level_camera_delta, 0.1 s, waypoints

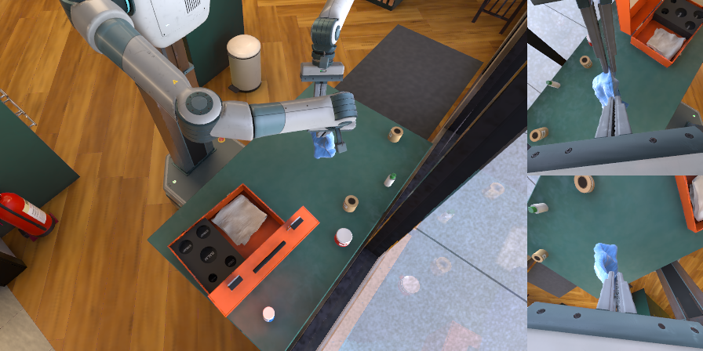R 178 837 632, -2 91 41, -100 -1 -3, 6. L 174 837 717, 0 91 -41, -100 -1 -2, 2. Base. Camera 1103, -1 87 49, 100 1 0

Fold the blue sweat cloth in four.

R508501501499494499501 L505502502500493499499 B500500500
